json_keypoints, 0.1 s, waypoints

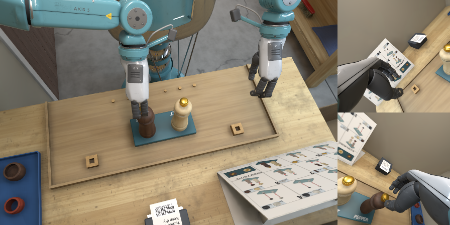R 444 -132 231, 0 0 -100, 96 -27 0, 30, tips 15 25 124, 24 70 126, 6 69 125. L 462 169 248, 0 0 -100, -99 11 0, 31, tips 15 -24 124, 24 -70 125, 7 -70 125. Base. Camera 735 -155 819, -39 13 -91, 24 97 4
{"right": {"points": [443.8, -131.9, 351.0, 420.0, -125.1, 231.0, 467.8, -138.4, 231.0], "thumb": [15.4, 25.0, 124.3], "index": [23.8, 69.8, 125.5], "middle": [6.1, 69.4, 125.3]}, "left": {"points": [461.4, 169.8, 368.2, 436.2, 172.1, 248.1, 487.0, 166.7, 248.2], "thumb": [15.4, -23.7, 124.3], "index": [24.1, -69.8, 125.2], "middle": [6.5, -69.8, 124.8]}, "base": [0.0, 0.0, 0.000]}

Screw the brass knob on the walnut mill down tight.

{"right": {"points": [444.6, -132.2, 342.5, 418.6, -126.3, 222.6, 469.2, -138.7, 222.4], "thumb": [14.9, 23.9, 124.5], "index": [23.7, 70.1, 125.3], "middle": [6.1, 70.6, 125.5]}, "left": {"points": [461.9, 169.0, 369.0, 436.2, 171.4, 248.9, 488.0, 165.8, 249.0], "thumb": [16.0, -23.5, 124.5], "index": [24.2, -69.7, 125.2], "middle": [6.5, -69.7, 124.8]}, "base": [0.2, 0.3, 0.000]}
